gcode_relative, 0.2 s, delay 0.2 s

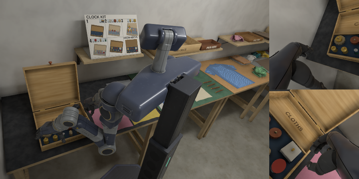R 393 83 117, 0 -1 -100, 100 -2 0, 29, tips 15 25 125, 24 69 126, 7 69 125, -10 40 66, -21 39 60. L 309 382 194, 0 -1 -100, -91 -42 0, 96, tips 15 12 123, 21 -106 124, 4 -106 125, -13 -107 122, -28 -104 102. Base. Camera -299 664 996, 44 -68 -59, -76 -63 15

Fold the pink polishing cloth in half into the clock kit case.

T2 G91 G1 X0.0 Y-0.3 Z0.1
M100 (base) -5.5 5.2 -5.7
